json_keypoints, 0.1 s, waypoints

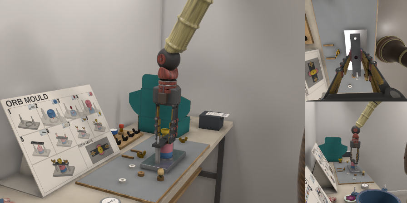R 655 149 930, 1 0 -100, -86 -51 0, 42. Camera -197 811 1259, 80 -57 -19, -57 -82 4
{"arm": {"points": [654.1, 149.4, 1049.7, 681.4, 164.8, 929.8, 628.2, 133.5, 929.6]}}

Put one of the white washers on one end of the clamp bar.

{"arm": {"points": [651.5, 163.1, 1079.7, 678.9, 178.7, 959.9, 625.7, 147.5, 959.5]}}
